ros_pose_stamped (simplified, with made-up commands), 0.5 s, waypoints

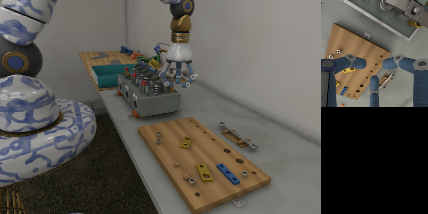R 515 2 137, 2 0 -100, 100 -3 2, 33, tips 0 -25 133, 21 13 133, -21 12 132. Base. Camera 163 -577 354, 41 82 -41, 90 -43 4
pose: {position: {x: 0.5150, y: 0.0017, z: 0.1370}, orientation: {x: 0.717, y: 0.697, z: 0.007, w: 0.009}}
gripper: {position: 0.0333}
thumb: {thumb_x: 0.0000, thumb_y: -0.0247, thumb_z: 0.1328}
index: {index_x: 0.0210, index_y: 0.0126, index_z: 0.1325}
middle: {middle_x: -0.0215, middle_y: 0.0124, middle_z: 0.1324}
base: {forward: 0.0000, left: 0.0000, turn_left: 0.000}

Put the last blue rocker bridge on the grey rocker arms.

pose: {position: {x: 0.5056, y: -0.1850, z: 0.0926}, orientation: {x: 0.723, y: 0.691, z: 0.003, w: 0.005}}
gripper: {position: 0.0335}
thumb: {thumb_x: 0.0000, thumb_y: -0.0255, thumb_z: 0.1326}
index: {index_x: 0.0205, index_y: 0.0126, index_z: 0.1325}
middle: {middle_x: -0.0213, middle_y: 0.0124, middle_z: 0.1324}
base: {forward: -0.0001, left: 0.0001, turn_left: 0.000}
